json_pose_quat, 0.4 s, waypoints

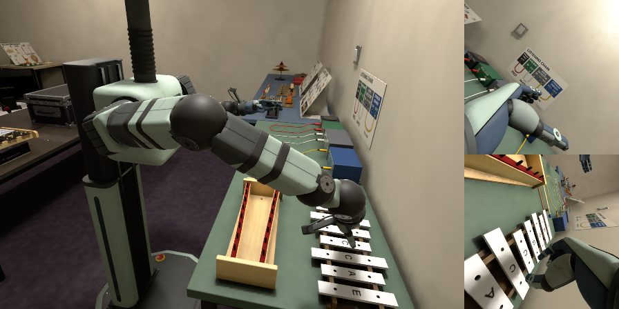R 641 -195 86, 42 3 -91, -3 100 2, 20, tips 13 17 104, 13 62 105, 5 36 63, -9 34 56. L 403 329 249, 68 -72 15, -72 -69 -4, 81, tips 13 10 103, 18 -89 104, 3 -89 105, -11 -90 102. Base. Camera 458 -742 528, -17 89 -43, 98 20 2
{"right": {"position": [0.641, -0.195, 0.086], "rotation": [0.215, -0.012, 0.977, 0.011], "gripper": 0.020, "thumb": [0.013, 0.017, 0.104], "index": [0.013, 0.062, 0.105], "middle": [0.005, 0.036, 0.063], "ring": [-0.009, 0.034, 0.056]}, "left": {"position": [0.403, 0.329, 0.249], "rotation": [0.286, 0.594, -0.267, 0.703], "gripper": 0.081, "thumb": [0.013, 0.010, 0.103], "index": [0.018, -0.089, 0.104], "middle": [0.003, -0.089, 0.105], "ring": [-0.011, -0.090, 0.102]}, "base": [0.000, 0.000, 0.000]}

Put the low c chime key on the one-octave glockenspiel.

{"right": {"position": [0.646, -0.200, 0.055], "rotation": [0.216, -0.010, 0.976, 0.010], "thumb": [0.013, 0.016, 0.104], "middle": [0.005, 0.036, 0.062]}, "left": {"position": [0.402, 0.329, 0.249]}}
